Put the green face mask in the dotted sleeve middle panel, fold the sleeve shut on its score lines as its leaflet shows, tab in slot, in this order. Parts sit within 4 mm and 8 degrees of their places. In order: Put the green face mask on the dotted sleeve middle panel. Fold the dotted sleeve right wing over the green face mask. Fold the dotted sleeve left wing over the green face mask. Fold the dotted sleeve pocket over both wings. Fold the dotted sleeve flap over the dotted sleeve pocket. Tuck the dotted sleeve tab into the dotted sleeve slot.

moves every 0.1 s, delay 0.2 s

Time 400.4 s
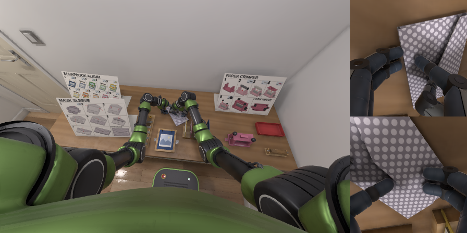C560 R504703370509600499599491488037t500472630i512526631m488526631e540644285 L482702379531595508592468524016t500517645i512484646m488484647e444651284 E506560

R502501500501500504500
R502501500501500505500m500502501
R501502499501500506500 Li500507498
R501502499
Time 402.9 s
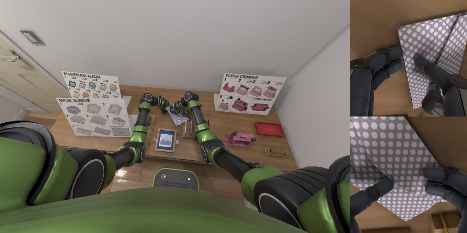C560 R505704371501600500599499488039t500472630i512527631m488529630e542645285 L482702380531595508592468524016t500517645i512484646m488484647e444651285 E506560

Rm500498502
R500502499500500498500m500497502
R500502499499500494500
R501501500499500492500
R501500500499500493500
R502501500500500496500m500499500
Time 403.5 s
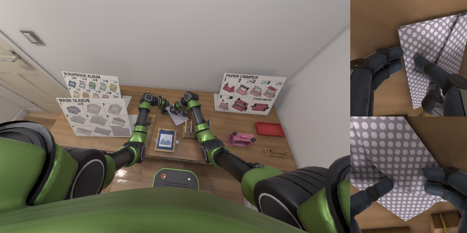C560 R505704371503600500599497488038t500472630i512527631m488527631e541645285 L482702380531595508592468524016t500517645i512484646m488484647e444651285 E506560

R502501500500500500500m500501499
R502502500501500502500
R502502500501501504500
R502502500501501504500
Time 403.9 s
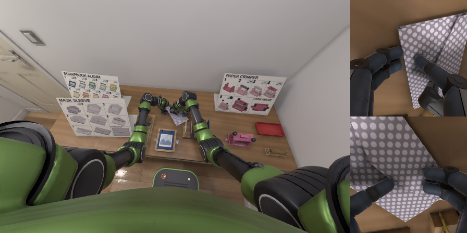C560 R506704371508600499599491488037t500472629i512527631m488526632e540644286 L483702379531595508592468524016t500517646i512484646m488484647e444651285 E506560

R502502500501500504500
R501502500500500503500t500500501
R501502500500500502500 Li500506499
hold
